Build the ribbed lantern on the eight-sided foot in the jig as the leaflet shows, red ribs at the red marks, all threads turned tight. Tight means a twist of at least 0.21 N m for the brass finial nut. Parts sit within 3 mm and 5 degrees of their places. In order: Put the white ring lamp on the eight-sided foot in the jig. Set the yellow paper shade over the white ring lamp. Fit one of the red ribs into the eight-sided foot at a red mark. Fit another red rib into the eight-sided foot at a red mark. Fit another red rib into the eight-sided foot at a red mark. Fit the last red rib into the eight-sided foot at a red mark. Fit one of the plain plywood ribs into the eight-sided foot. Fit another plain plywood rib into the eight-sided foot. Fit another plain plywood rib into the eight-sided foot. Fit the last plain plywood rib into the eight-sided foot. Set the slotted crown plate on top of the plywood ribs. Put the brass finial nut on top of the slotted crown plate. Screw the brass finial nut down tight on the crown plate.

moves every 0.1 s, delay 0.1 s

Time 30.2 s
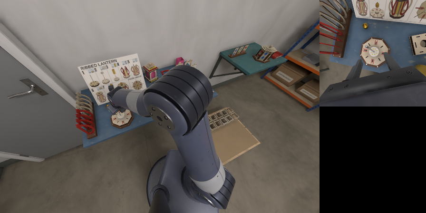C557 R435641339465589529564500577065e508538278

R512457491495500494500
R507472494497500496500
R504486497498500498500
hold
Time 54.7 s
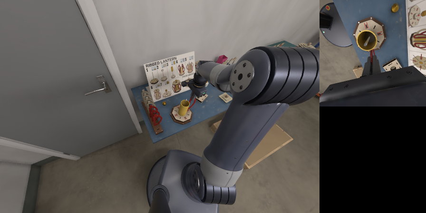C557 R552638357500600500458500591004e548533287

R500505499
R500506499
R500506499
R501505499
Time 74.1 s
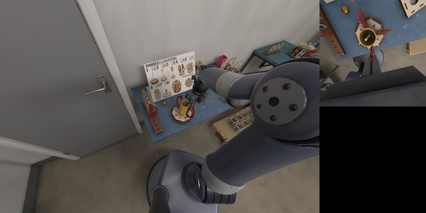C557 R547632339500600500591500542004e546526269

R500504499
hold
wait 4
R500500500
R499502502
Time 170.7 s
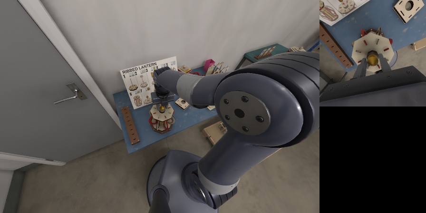C557 R503631335500600500594500534037e534527271

R501499500499445500500
R500500500500445501500
R501500499500446501500
R501499499500445500500
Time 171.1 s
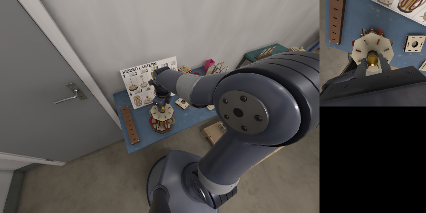C557 R502631335500600500540500592037e534527271

R501499499500445500500
R501500499500445501500
R501500499500446501500
R501499500500445500500
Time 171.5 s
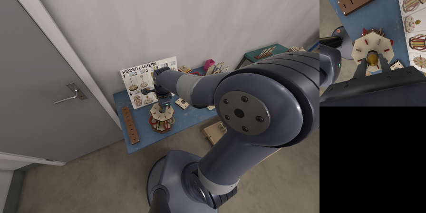C557 R503631335500600500460500592037e534527271

R501499500500445500500
R501499499500445500500
R501500499500447500500
R500500499500456500500
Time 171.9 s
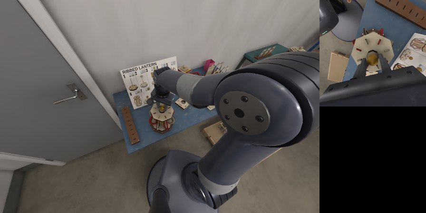C557 R503631335500600500406500534037e534527271

R500500500499469500500
R501499500500483501500
hold
R501499499500499500500
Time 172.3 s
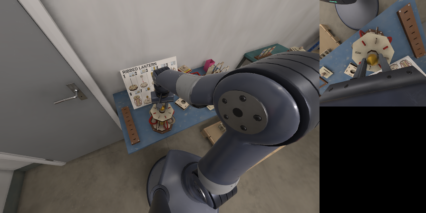C557 R503631335500600500401500486037e534527271

R501499499500500500463
hold
R501500499
hold
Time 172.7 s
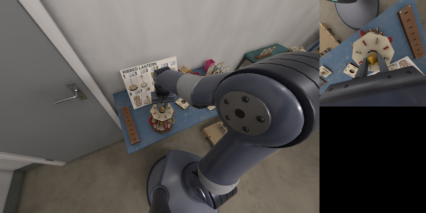C557 R503631335500600500401500485029e534527271

hold
hold
R501500499500514500500
R501500499500529500500
R501500499500542500500
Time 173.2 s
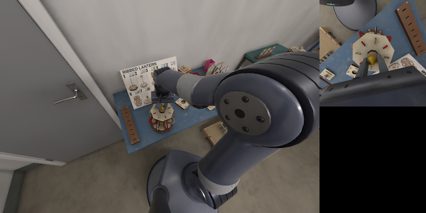C557 R503631335500600500400500492028e534527271

R501501499500550499500
R501501499500554499500
R501501499500555499500
R500501499500555499500
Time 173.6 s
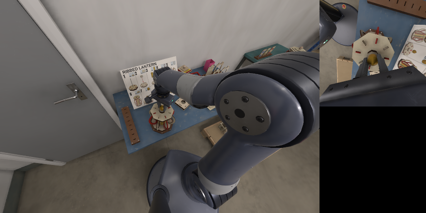C557 R503631335500600500425500567028e534527271

R500501499500554499500
R501501500500554499500
R501501500500555500500
R500501500500555500500
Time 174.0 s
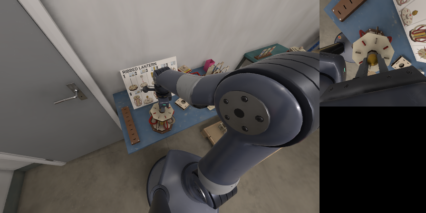C557 R503631335500600500498500600028e534527271

R500501500500554500500
R500501500500554499500
R501501500500555499500
R501501500500555499500
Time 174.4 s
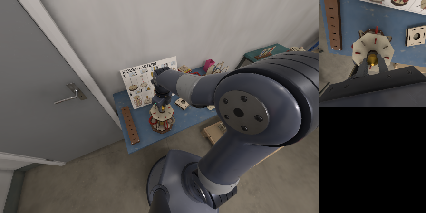C557 R502631335500600499571500571028e534527271

R501501500501555499500
R501501500501555499500
R501501500501554499500
R501500500500555499500
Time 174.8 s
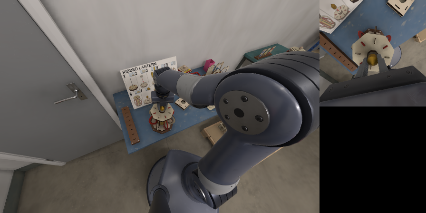C557 R503631335500600500600500496028e534527271

R501500500500555499500
R501501500500555499500
R501501500500555499500
R501501500500555499500
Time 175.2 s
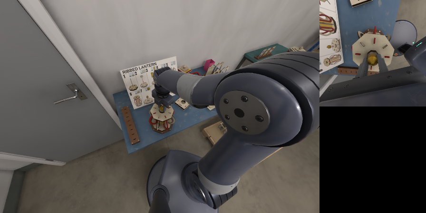C557 R502631335500600500566500425028e534527271

R501501500500555499500
R501501500500554499500
R501500500500555499500
R501500499500556499500
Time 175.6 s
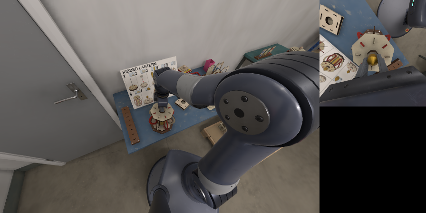C557 R503631335500600500490500400028e534527271

R501500499500553499500
R501500499500544499500
R501500499500532499510
R501500500500517500509
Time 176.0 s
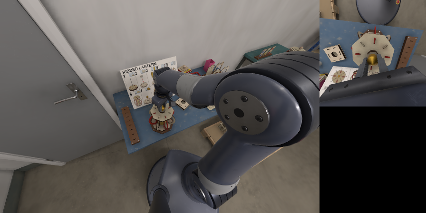C557 R503631335500600500432500427028e534527271

hold
R501500499500501499500
R501500499500498499500
R501499499500486500500
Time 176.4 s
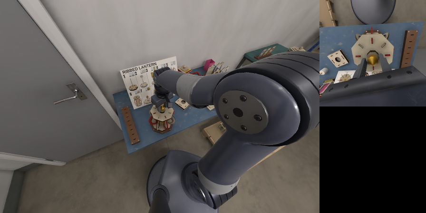C557 R503632335501600500422500438038e534527271

R501499500500473501500
R501499499500460501500
R501499499500451500500
R500499499500447500500
